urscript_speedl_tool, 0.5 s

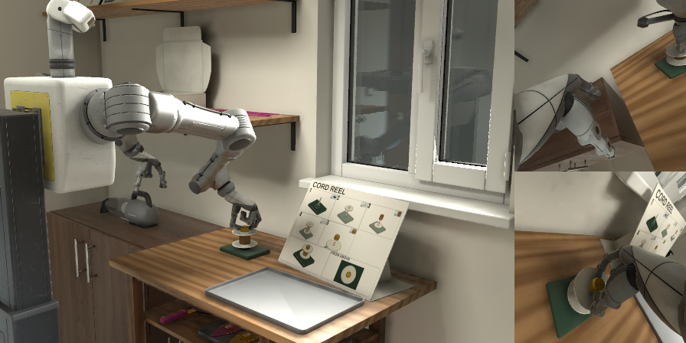R -45 589 1993, -2 100 1, 99 2 -10, 15, tips 16 27 121, 28 68 123, 7 49 68, -12 47 60. L -387 456 2085, -1 100 0, -61 0 -79, 104, tips 9 11 133, 26 -112 135, 7 -113 135, -11 -43 71. Base. Camera 673, 0 19 98, 100 1 0

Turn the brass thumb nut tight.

speedl(in_tool([0.000, 0.000, 0.000, 0.00, 0.00, 0.00]), a=5) # right
rq_move(204) # right
set_thumb([-0.001, -0.008, 0.000]) # right
set_index([-0.010, 0.017, 0.001]) # right
set_middle([0.000, -0.002, 0.010]) # right
set_ring([0.000, -0.004, 0.008]) # right
speedl(in_tool([0.000, 0.000, 0.000, 0.00, 0.00, 0.00]), a=5) # left
rq_move(0) # left
set_thumb([0.000, 0.000, 0.000]) # left
set_index([0.000, 0.000, 0.000]) # left
set_middle([0.000, 0.000, 0.000]) # left
set_ring([0.000, 0.000, 0.000]) # left
set_base([0.000, 0.000, 0.000])
